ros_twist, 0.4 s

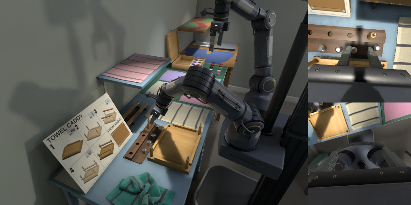R 309 -6 517, 0 0 -100, 0 -100 0, 110. L 512 255 126, 36 7 -93, 17 -99 0, 40. Base. Camera 30 962 794, 47 -70 -54, -83 -56 0

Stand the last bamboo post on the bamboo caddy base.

right_twist: {linear: {x: 0.000, y: 0.000, z: 0.000}, angular: {x: 0.00, y: 0.00, z: 0.00}}
right_gripper: {position: 0.110}
left_twist: {linear: {x: 0.082, y: -0.059, z: -0.047}, angular: {x: 0.00, y: 0.00, z: 0.00}}
left_gripper: {position: 0.040}
cmd_vel: {linear: {x: 0.000, y: 0.000}, angular: {z: 0.000}}
